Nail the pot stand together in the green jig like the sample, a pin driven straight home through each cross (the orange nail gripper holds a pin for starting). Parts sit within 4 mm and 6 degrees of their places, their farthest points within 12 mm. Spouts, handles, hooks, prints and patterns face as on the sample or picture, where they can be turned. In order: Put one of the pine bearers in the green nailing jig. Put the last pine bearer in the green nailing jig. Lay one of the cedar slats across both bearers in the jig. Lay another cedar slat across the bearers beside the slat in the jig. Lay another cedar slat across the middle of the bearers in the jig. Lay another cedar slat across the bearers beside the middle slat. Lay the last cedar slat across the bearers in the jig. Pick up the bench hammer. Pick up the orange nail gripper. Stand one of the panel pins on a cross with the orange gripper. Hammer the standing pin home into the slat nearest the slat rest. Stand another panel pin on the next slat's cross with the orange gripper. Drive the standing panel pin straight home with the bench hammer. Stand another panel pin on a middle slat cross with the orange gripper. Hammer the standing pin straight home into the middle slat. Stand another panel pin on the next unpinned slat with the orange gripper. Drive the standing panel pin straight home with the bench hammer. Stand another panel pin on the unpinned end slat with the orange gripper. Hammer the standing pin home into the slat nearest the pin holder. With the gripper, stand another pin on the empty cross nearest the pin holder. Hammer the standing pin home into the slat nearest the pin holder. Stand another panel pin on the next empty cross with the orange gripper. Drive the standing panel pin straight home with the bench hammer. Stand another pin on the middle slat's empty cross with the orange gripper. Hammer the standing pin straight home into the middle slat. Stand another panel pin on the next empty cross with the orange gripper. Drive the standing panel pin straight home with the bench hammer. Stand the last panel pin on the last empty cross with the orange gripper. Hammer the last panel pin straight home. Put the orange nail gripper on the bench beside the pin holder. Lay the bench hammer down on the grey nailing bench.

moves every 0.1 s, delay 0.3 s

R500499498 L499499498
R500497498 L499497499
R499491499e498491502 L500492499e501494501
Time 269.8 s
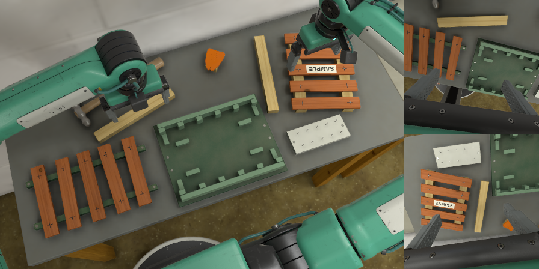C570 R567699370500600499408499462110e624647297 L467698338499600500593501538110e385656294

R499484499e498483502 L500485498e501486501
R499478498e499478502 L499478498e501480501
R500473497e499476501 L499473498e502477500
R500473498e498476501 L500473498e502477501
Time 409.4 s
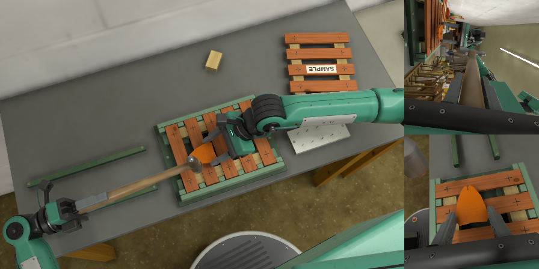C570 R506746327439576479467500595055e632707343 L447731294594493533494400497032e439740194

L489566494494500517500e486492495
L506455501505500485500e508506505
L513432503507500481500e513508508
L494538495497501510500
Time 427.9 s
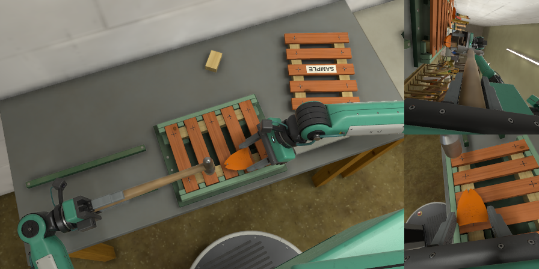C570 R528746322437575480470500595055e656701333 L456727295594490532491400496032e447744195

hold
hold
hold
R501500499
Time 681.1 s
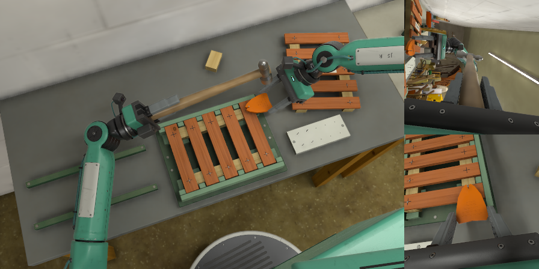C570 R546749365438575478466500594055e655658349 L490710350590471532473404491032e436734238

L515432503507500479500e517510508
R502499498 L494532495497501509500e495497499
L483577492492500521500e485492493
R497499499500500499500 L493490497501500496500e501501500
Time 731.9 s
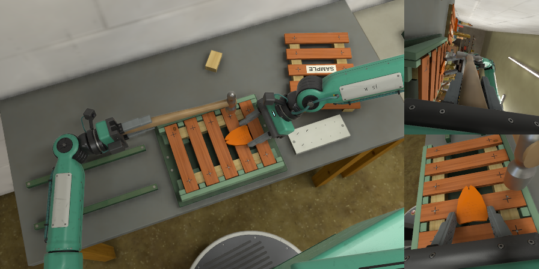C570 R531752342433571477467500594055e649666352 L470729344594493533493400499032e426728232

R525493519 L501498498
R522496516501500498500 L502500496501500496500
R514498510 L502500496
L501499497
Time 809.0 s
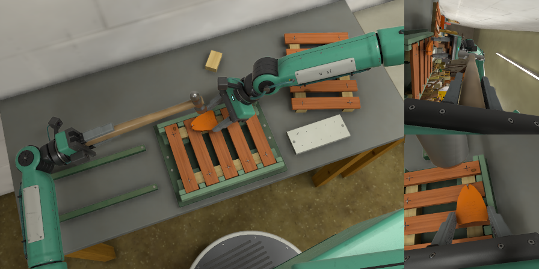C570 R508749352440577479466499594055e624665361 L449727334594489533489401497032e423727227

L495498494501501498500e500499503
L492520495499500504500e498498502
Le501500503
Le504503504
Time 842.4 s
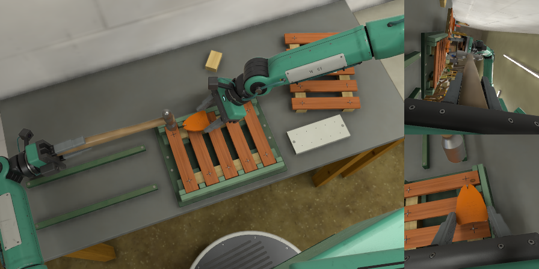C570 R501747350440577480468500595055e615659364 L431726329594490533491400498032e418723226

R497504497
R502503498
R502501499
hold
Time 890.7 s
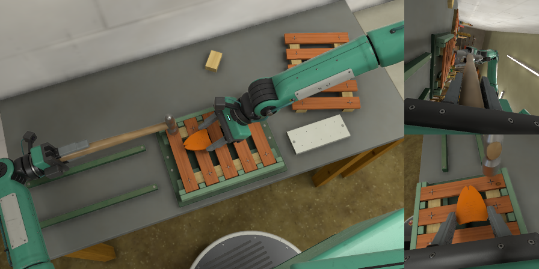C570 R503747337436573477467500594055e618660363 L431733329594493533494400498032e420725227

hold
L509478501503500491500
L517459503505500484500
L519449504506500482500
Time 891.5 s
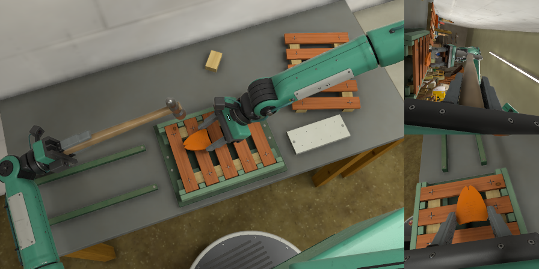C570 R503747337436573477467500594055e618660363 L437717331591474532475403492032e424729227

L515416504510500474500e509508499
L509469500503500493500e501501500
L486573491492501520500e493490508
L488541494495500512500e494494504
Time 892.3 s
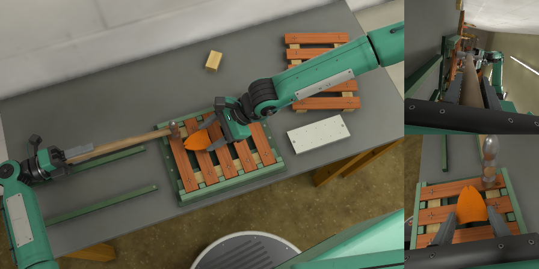C570 R503747337436573477467500594055e618660363 L433737330594494533494400499032e422726228

L495506498e501500504
Le504502505
hold
hold
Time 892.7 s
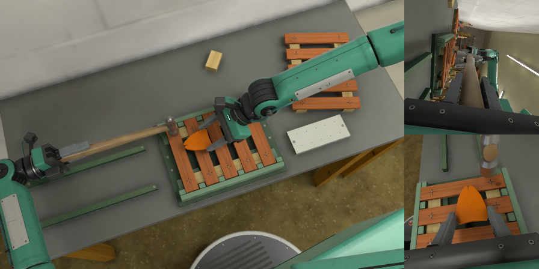C570 R503747337436573477467500594055e618660363 L431733328594493533493400498032e421726227

L502497499
L502497499
hold
L502497499
hold
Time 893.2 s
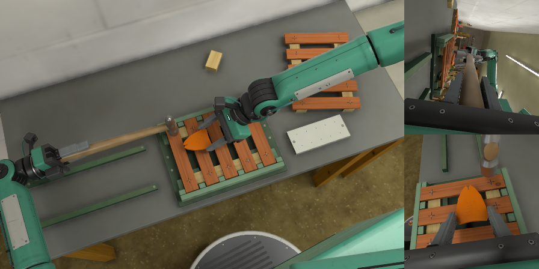C570 R503747337436573477467500594055e618660363 L431733329594492533492400498032e421726227

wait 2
L508478503503500491500
L515459507505500484500
L518450507506500482500
L514465503504501488500
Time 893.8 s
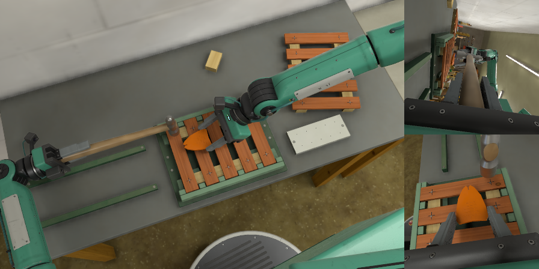C570 R503747337436573477467500594055e618660363 L432733329594492533492400498032e421726227

L495545497496500513500
L479608492489500531500
L493529497497500507500e494494502
L515413504510500473500e509507499
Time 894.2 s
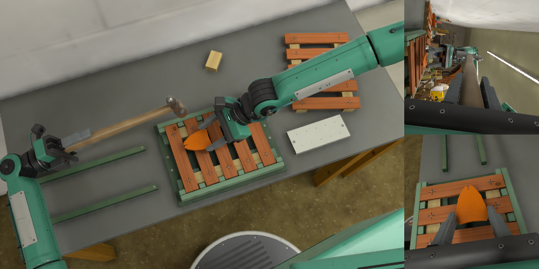C570 R503747337436573477467500594055e618660363 L437717331591473532474404492032e426730228

L509470500503500494500e501500499
L487570491493501520500e492490508
L488542494495500512500e493494504
L503447501506500484500e506505501
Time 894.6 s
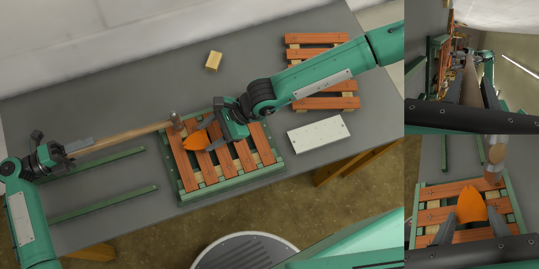C570 R502747337436573477467500594055e618660363 L435726332593482533483402495032e424728228

L505452500504500487500e504504499
L494500494500501499500e499498505
L491520495e497496505
L495506498500500499500e501499504
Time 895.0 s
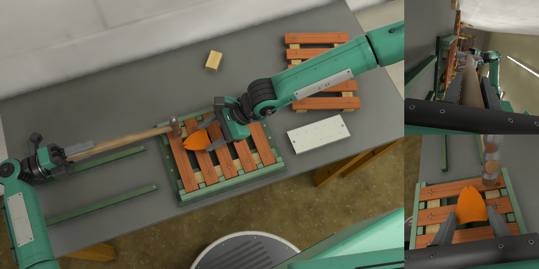C570 R502747337436573477467500594055e618660363 L434732331594489533489401497032e423727228

Le504501504
L503496499501500497500
L502496497
L502495490
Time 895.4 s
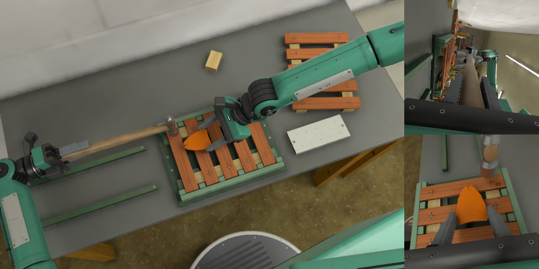C570 R503747337436573477467500594055e618660363 L431734329594492533492400499032e421726228

L501493481
L501492469
R503499498 L501490461
R512499500 L502489456
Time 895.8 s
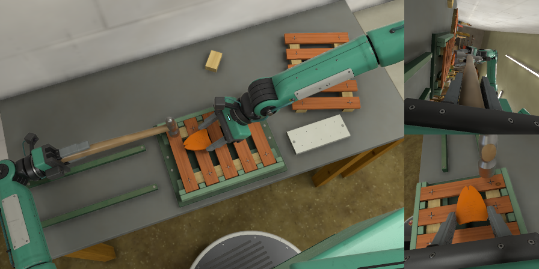C570 R503747337436573477467500594055e618660363 L431733328594492533492400498032e421726226

R523498501e520497496 L502489456
R537498503e534495492 L503490457
R546498504500500501500e545497487 L502490461
R551499505 L502491469
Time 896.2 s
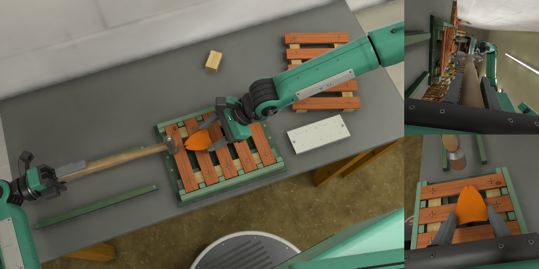C570 R504747337436573477466500594055e620660363 L431730313594491533491400498032e420727210

R552499504500500501500 L502493479
R552499504 L502496489
R552498505
R552498505500500501500
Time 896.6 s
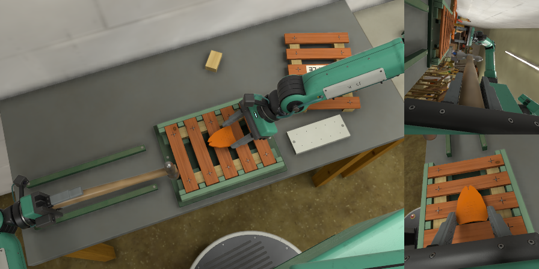C570 R522746339435573478467499594055e638659357 L432727296594491533492400498032e419725194

R551498505
R552498504
R552498504
R551499504500500501500
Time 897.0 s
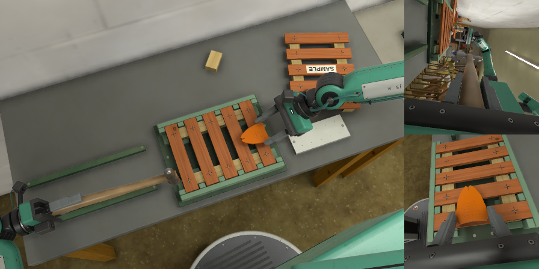C570 R544745341434572478467499594055e662661344 L432727294594492533492400498032e419724191

R551499505
R550498505
R549501505499500500500
R537512503
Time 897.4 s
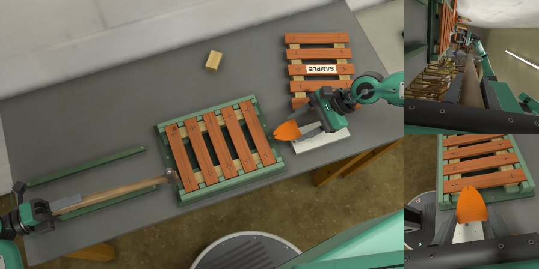C570 R566745344433571478467498595055e679660326 L432727294594492533492400498032e419724191

R523522502500500501500
R511526500
R503524500
R500517499
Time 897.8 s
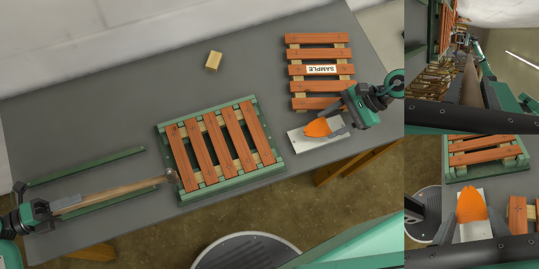C570 R586747346432570478468499595055e687657314 L432727294594492533492400498032e419724191

R500511499 L500497498
R501505499
R500501499500500500513
R500500499
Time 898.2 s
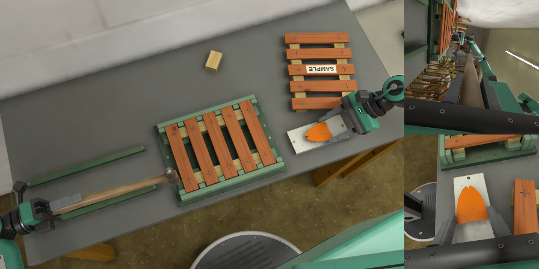C570 R588757346432570478468499595055e685659318 L432727294594492533492400499032e419724191

hold
hold
hold
hold
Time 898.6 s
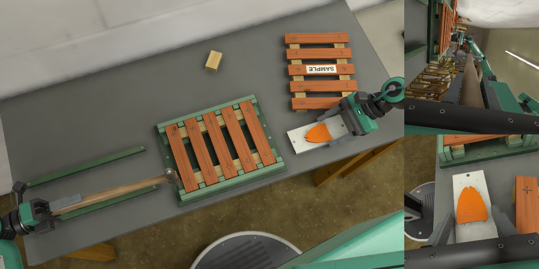C570 R588758346432570478468499595068e685659318 L432727294594492533492400498032e419724191

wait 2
L499498499
R499499500
hold
R500499499 L500498498
hold
R502497499
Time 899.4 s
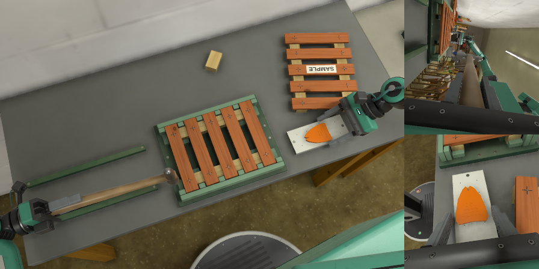C570 R588758346432570478468499595068e684659318 L432727294594492533492400498032e419724191

R508491501
R514484505500500500480
R517476509501500499500
R512472513 L501497501
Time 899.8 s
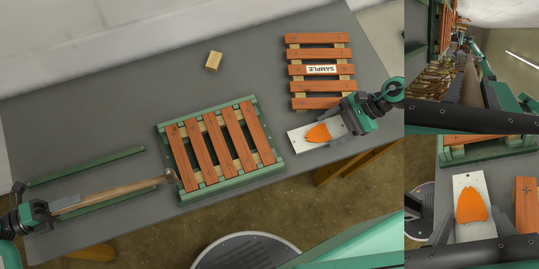C570 R589758346432570478468499595068e685659318 L432727294594492533492400498032e419724191

R493476519501500498500 L505494509500500500500
R473483523501500497500 L510491520499499502500
R461488525501499496500e479505535 L514488532498499504500
R458489525501500496500e475502539 L518486540498500506500
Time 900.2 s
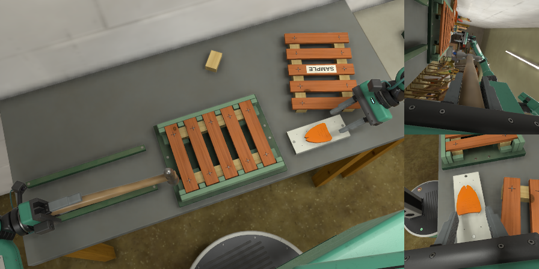C570 R593747353433571479468498595048e688656313 L433726295594494533494400499032e419724192

R458488525501500496500e471502538 L520483544498500507500
R459488524501500496500e470500537 L521482544498499507500
R459489523501500496500 L521481544498499507500
R458488524502500496500 L521482545497499507500
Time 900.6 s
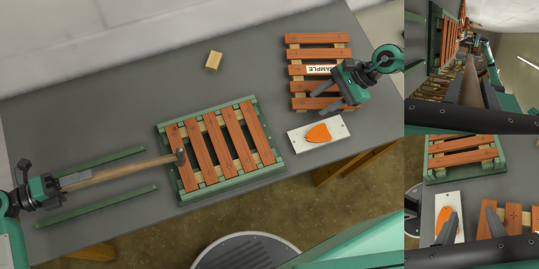C570 R578743362437575479467499594048e681658324 L438723309594506534506400503032e417723200

R458488524502500496500 L520482545498499507500
R457488524502500496500 L520482545498499507500
R458488524502500496500 L520482545497499507500
R458488524502500496500 L520482545497499507500
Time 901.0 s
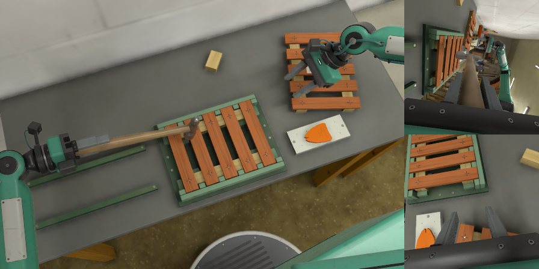C570 R560738373442579480466500594048e667657339 L447716329591523535522403508032e414721216

R458488524502500496500e453493527 L520482545498499507500
R459488524501500496500e453492523 L519487542498499506500
R459487523501500496500e453493520 L515502532499499504500
R463489521502500497500e454495517 L510519519499500502500
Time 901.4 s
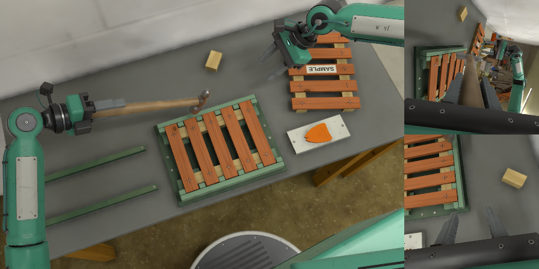C570 R542734384447583481466500594048e650655352 L455710348585540535537408514032e413715236

R470491516502500497500e463498512 L505528508
R479493511e472499508 L502526501
R490496504e485500504 L501521498
R497497500e493503502 L501514498500499497500
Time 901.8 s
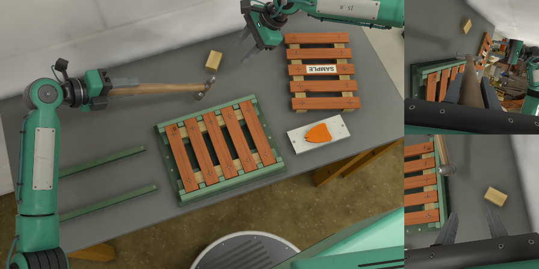C570 R525729395452586482466500594048e631652360 L461714361580549534546413517032e417711250

Re496502501 L499505501495497496500
L498501504490494494500
L497498506487492493500
L496499507486490492500
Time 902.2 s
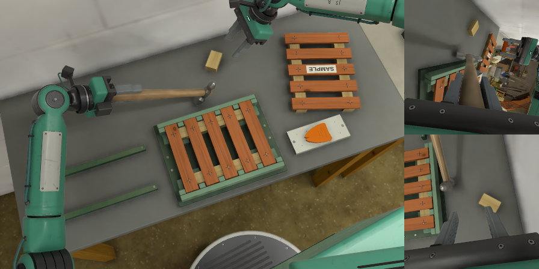C570 R521728397453587483466500594048e624651362 L461724361580549534544413521032e419714250

L496500506486491492500
L496500505486491492500
L497500505486491493500
L496501505485490493500
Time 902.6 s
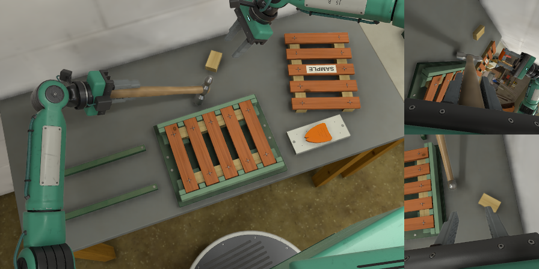C570 R521728397453587483466500594048e624651362 L459724365580550534533417544032e420712253

L496501505485491492500
L496502505486491492500
L496502505486490493500
R499499498 L495503504486490494500
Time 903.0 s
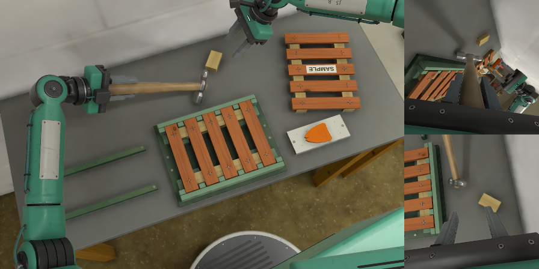C570 R521728397453587483466500594048e624651362 L458725367579552533522426564032e420710255

R491500496 L495503503486491494500
R481502492 L495503503486491494500
R470503488 L495505503485491495500
R462504486 L495505502485491495500
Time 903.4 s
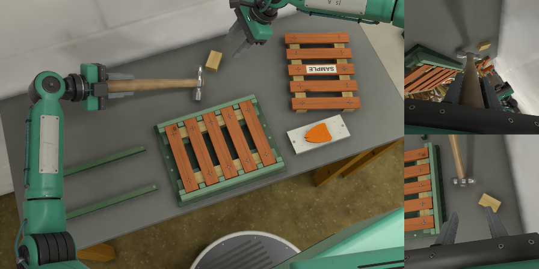C570 R520728397453587483466500594048e624651362 L456727370579552533506441580032e421709258

R457505484 L495506501485490496500
R456505483 L495506501485491496500
R456505483 L496506500485491495500
R456505483e457504501 L496506500485491495500
